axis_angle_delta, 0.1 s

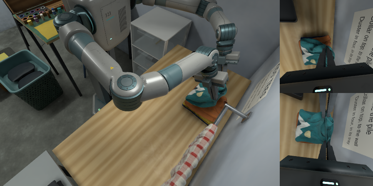R 738 -1 983, 43 15 -89, 90 -10 42, 4. L 735 122 972, 38 -20 -90, 92 6 38, 6. Base. Camera 689 -552 1608, -34 46 -82, 81 59 0

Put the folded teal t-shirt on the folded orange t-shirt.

right position: 1.3 -0.1 -1.5; rotation: -0.37 -0.93 0.00 1.8; gripper: 0.1
left position: 1.3 -0.1 -1.3; rotation: -0.17 -0.92 0.34 1.5; gripper: 0.6
base: 0.0 0.0 0.0
